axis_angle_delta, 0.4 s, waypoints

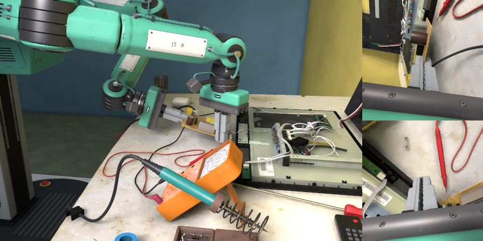R 716 -308 69, -1 1 -100, -83 56 2, 4. L 609 -181 63, 95 6 -31, -31 -2 -95, 1. Camera 747 -1138 413, -15 93 -35, 99 15 0

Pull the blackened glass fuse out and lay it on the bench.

right position: 0.1 -0.5 -5.6; rotation: -0.57 -0.58 -0.58 0.6; gripper: 0.0
left position: 0.0 0.0 0.1; rotation: 0.22 -0.94 -0.27 0.3; gripper: 0.0
